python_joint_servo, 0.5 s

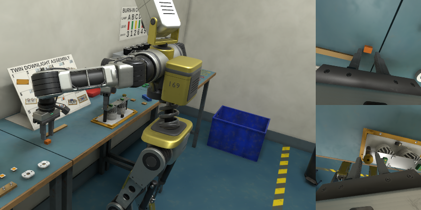R joints 67 23 -85 118 -110 96 70, 312 -31 102, 0 0 -100, 40 -92 0, 37. L joints 84 59 -111 106 -101 66 -128, 401 279 42, 0 0 -100, -3 100 0, 34. Torso joints 440. Base. Camera -421 1151 713, 33 -86 -38, -90 -41 13
right.servo_j([1.173, 0.399, -1.482, 2.067, -1.926, 1.676, 1.217])
right.gripper.move(0.037)
left.servo_j([1.472, 1.029, -1.935, 1.858, -1.763, 1.156, -2.228])
left.gripper.move(0.034)
torso.move(0.440)
base.move(0.000, 0.000, 0.000)

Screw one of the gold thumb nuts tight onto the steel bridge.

right.servo_j([1.280, 0.405, -1.588, 2.069, -1.872, 1.577, 0.141])
